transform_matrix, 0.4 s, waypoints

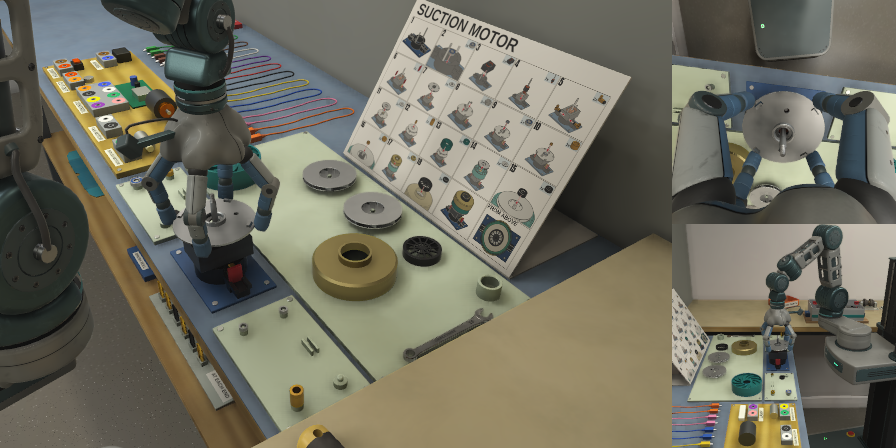R 377 -67 892, -2 0 -100, 76 65 -2, 104, tips 0 -62 157, 62 0 157, 0 60 157, -61 0 157. Base. Camera 22 -642 1349, 58 57 -58, 71 -71 1
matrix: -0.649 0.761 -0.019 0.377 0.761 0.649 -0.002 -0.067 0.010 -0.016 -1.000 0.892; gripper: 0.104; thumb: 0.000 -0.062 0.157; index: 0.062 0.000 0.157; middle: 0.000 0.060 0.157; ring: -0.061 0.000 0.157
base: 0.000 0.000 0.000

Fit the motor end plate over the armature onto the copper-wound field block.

matrix: -0.649 0.761 -0.019 0.377 0.761 0.649 -0.003 -0.067 0.011 -0.016 -1.000 0.883; gripper: 0.089; thumb: 0.000 -0.051 0.157; index: 0.044 0.000 0.156; middle: 0.000 0.044 0.155; ring: -0.044 0.000 0.156
